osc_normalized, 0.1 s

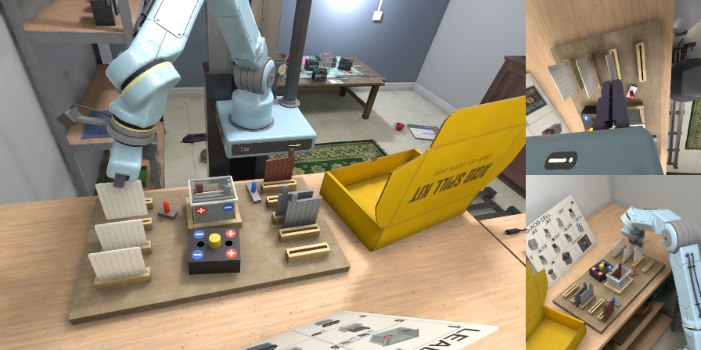R 554 -361 152, 5 -36 -93, -100 -1 -5, 2. Camera 1003 -245 513, -74 24 -63, 25 97 8

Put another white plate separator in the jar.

[0.001, 0.086, 0.124, 0.000, 0.000, 0.000, 1.00]
